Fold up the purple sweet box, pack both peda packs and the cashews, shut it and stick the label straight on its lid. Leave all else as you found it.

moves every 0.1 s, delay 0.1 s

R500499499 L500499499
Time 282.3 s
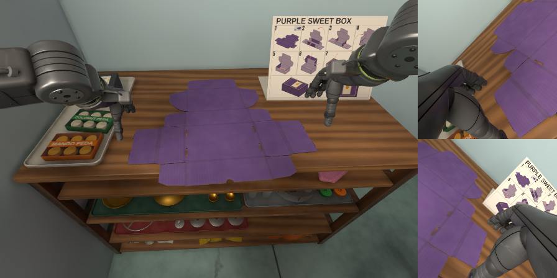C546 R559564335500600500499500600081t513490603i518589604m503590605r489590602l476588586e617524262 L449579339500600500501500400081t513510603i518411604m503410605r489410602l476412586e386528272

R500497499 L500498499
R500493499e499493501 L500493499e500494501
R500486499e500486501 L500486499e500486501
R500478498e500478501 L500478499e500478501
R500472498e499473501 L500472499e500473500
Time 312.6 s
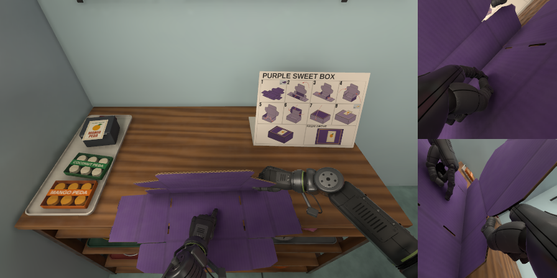C546 R539644326461588527412455517002t528566580i529626573m504533554r492531550l482532546e607605246 L500661307510593536479537410000t527435579i524407602m505466554r492469550l482469546e435628218

R497528455487505509500i490498503
R497529460489505508500i489493509 Lt500503504i499525505
R498521473493503505500i493491511
R499510487i498491510
Ri507491511 Li498526505
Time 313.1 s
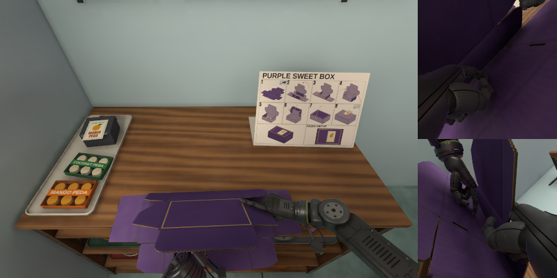C546 R539653312453586517419450529000t528566580i514622578m504533554r492531550l482532546e607607235 L500661307510593536479537410000t527434580i524407602m505466554r492469550l482469546e436628218

R499499503501499499500i509491510 Lt500504504
R500488518506497495500i509491510
R501477534510495492500i509491509
R501471546514494490500i509492507
R501472550516494491500i507497501
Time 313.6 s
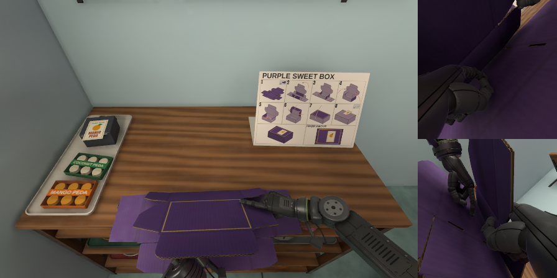C546 R539649319456587521415452523000t528566580i525615587m504533554r492531550l482532546e607606242 L500661307510593536479537410000t527435580i524407602m505466554r492469550l482469546e435628218

R500479549519494493500i502505494 Lt500503503
R501486547520494496500i495509491e486505530 Li498526504
R506491542519495497500i491510489e485505526
R515493536516496498500i494504496
R532496525i496501500
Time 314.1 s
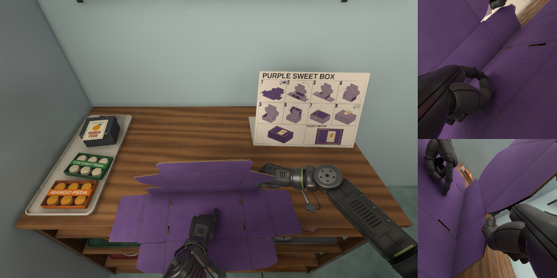C546 R541641341460582542410456501000t528566580i521623578m504533554r492531550l482532546e601608255 L500661307510593536479537410000t527435580i524408602m505466554r492469550l482469546e436628218

R547498515505499499500i499497504 L499509497
R558499508i500497504 Lt500503502
R556499505i502498503
R538499503i502500500
Lt501502502
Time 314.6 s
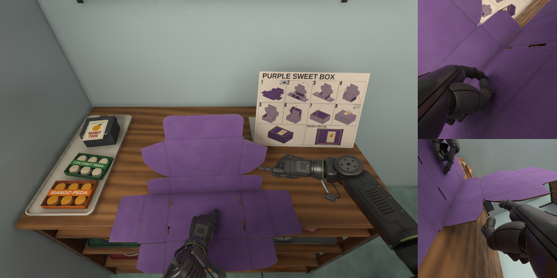C546 R561641345460580545410456498000t528566580i522620582m504533554r492531550l482532546e604605256 L500661307510593536479537410000t527435580i524408602m505466554r492469550l482469546e435628218

R505499500i501501498 L498509497i499525504
Ri501504495
Ri501504495
R499500499
Ri499493508
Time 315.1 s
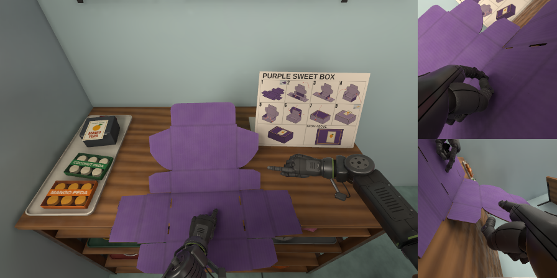C546 R564640346460580545410456499000t528566580i523622579m504533554r492531550l482532546e604605256 L500661307510593536479537410000t528435580i525408602m505466554r492469550l482469546e435628218

Ri497493508 Lt500501502
Li498524504
Ri497492507
Ri498491507
Ri499491507
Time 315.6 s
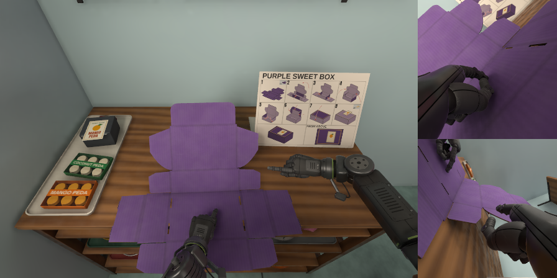C546 R564640346460580545410456499000t528566580i519609593m504533554r492531550l482532546e604605256 L500661307510593536479537410000t528435580i524408602m505466554r492469550l482469546e435628218

Ri499490507
Ri500490506 Lt500501501
Ri500490505
Ri500493503
hold
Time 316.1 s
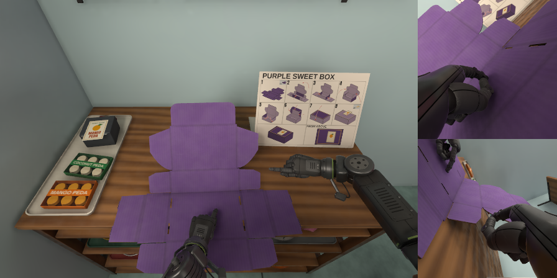C546 R564640346460580545410456499000t528566580i518594602m504533554r492531550l482532546e604605256 L500661307510593536479537410000t527435580i524408602m505466554r492469550l482469546e435628218

hold
Ri500499501
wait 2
R499500500i499500500
Ri500501500 Lt500501501
hold
R499500500
hold
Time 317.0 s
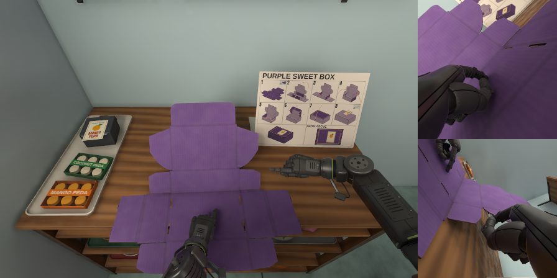C546 R564641346460580545410456499000t528566580i518591604m504533554r492531550l482532546e604605256 L500661307510593536479537410000t527435580i524408602m505466554r492469550l482469546e435628218

Li498525504
R499500497500500501500 L499505498
R501500487498502502500 L499493498
R503501476496503504500 L498482500497503503500t500501500
R505501467495504505500e514496469 L492482503497509503500t500500499
R505499464494504506500e515494467 L487488506497516503500t500499499i498510501
R504499464494504506500e513493468 L483494509497521503500i501488499
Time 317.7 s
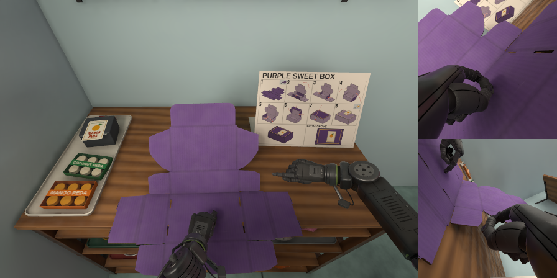C546 R565641337458580543412452504000t528566580i518590604m504533554r492531550l482532546e608604246 L498656307509594533472534410000t528436580i523430606m505466554r492469550l482469546e429627222

R503499465494504506500e511493468 L482496511497523503500i502480497
R504499465494504506500e509492468 L482497511497523503500i502481496
R504500464494503507500e508492468 L482497511497523502500i501488497
R505500464494503507500 L482497510497523502500
R504500464494503506500 L481497511497523502500
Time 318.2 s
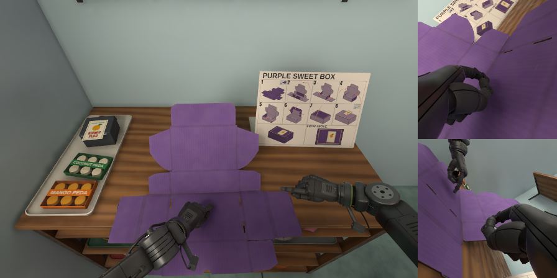C546 R567641322454580538418445514000t528566580i518590604m504533554r492531550l482532546e613600232 L492655311515596525442529423000t527435579i524409602m505466554r492469550l482469546e409619241

R504499465494504506500 L481497511496523502500
R504499465493504506500 L481497511496523502500
R504499465493504506500 L482496511497523502500
R505500464494504506500e500490469 L482496511497523502500
R505500464494504506500 L482496512497523503500
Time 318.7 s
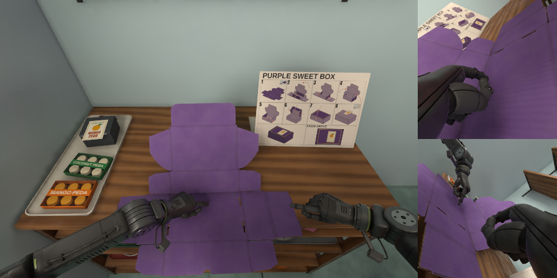C546 R569640307449579534424440525000t528566580i518590604m504533554r492531550l482532546e614596217 L485654316518597515419523447000t527434579i524408602m505466554r492469550l482469546e395603259

R505500464494504506500 L482497512497523503500
R504500465494504506500 L482497512497523503500
R500501465494503506500 L484497511497521502500
R483508467497502506500e488500474 L489498507498514501500
R464515470500502505500e482507476 L495500503499507500500
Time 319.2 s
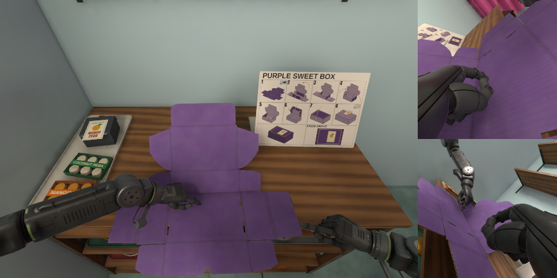C546 R571640292444577531431436535000t528566580i518590604m504533554r492531550l482532546e610593204 L477652321517598505405517475000t527434579i524408602m505466554r492469550l482469546e392591271

R451521472502502505500e477514478 L498503500
R447522473502502504500 L499504499
R447522472502501504500 L500504499
R447522472502501504500 L500504499
R447522473502501504500 L500504499
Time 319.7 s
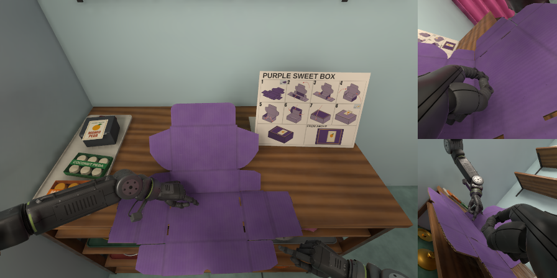C546 R550649280440572534437431535000t528566580i518590604m504533554r492531550l482532546e599600194 L477654321517599504404517479000t527434579i524408602m505466554r492469550l482469546e393592271

R447522473502501504500e465515483 L500504499
R447522473503501504500e465513485 L500504499
R449523474502501504500 L500504499
R451528479502501504500 L500503499
R455535485 L500503500
